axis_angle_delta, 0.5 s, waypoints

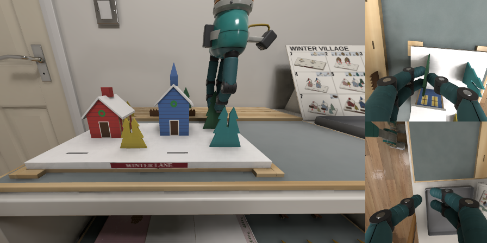R 422 -298 214, 0 1 -100, 98 20 0, 13, tips 0 -15 145, 12 14 147, -12 14 147. L 452 -3 82, 10 5 -99, -97 -22 -11, 1, tips 0 9 145, 12 -8 146, -12 -9 147. Base. Head 11 17. Camera 183 19 122, 94 19 -29, 20 -98 0

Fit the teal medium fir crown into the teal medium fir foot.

right position: 0.0 0.0 0.0; gripper: 1.3; thumb: 0.0 0.0 0.0; index: 0.0 0.0 0.0; middle: 0.0 0.0 0.0
left position: 0.0 0.0 -0.1; gripper: 1.3; thumb: 0.0 0.6 0.1; index: 0.0 -0.5 0.0; middle: 0.0 -0.6 0.0
base: 0.0 0.0 0.0
